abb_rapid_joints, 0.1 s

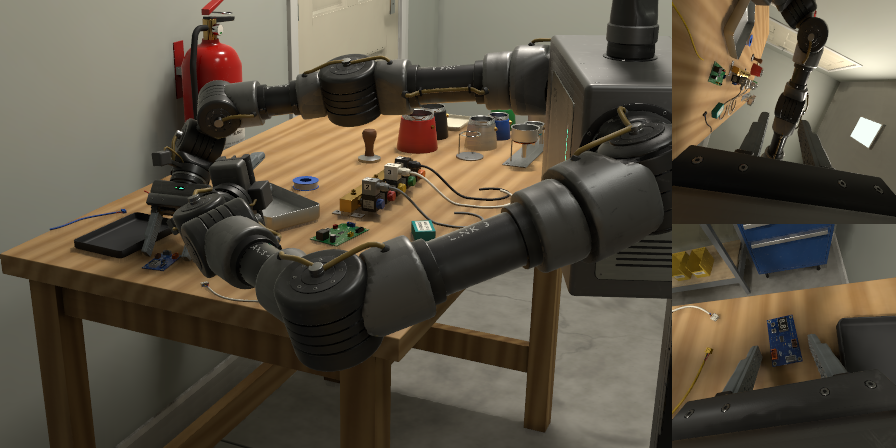R joints 86 15 -107 23 -51 54 -140, 744 -201 16, 16 69 -71, 97 -23 0, 64. L joints 71 23 -76 84 -16 39 -12, 559 -70 195, -17 -98 6, 17 3 99, 40. Torso joints 637. Base. Camera 318 1320 634, 9 -93 -35, -100 -9 -1
T_ROB_R: MoveAbsJ [85.6,15.4,-106.7,23.5,-50.8,53.7,-140.0], vmax, fine, tool0;
T_ROB_R: g_MoveTo 63.9;
T_ROB_L: MoveAbsJ [70.6,23.4,-75.6,84.2,-15.9,39.4,-11.8], vmax, fine, tool0;
T_ROB_L: g_MoveTo 40.5;
Set_torso [637.3];
Set_base [0.0,0.0,0.0];

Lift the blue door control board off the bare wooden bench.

T_ROB_R: MoveAbsJ [85.5,15.3,-107.0,23.3,-50.5,53.9,-139.8], vmax, fine, tool0;
T_ROB_L: MoveAbsJ [70.6,23.4,-75.6,84.1,-15.9,39.5,-11.8], vmax, fine, tool0;
Set_base [0.1,0.0,0.0];
